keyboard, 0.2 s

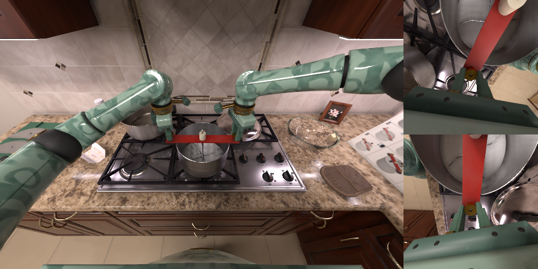R 139 387 384, 0 100 0, -28 0 96, 25. L -131 387 385, 0 100 0, 21 0 -98, 25. Base. Head 0 45. Camera 595, 0 71 71, 100 0 0

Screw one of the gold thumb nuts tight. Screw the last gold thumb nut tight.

R> x25 L> d1 r1 s1 x25
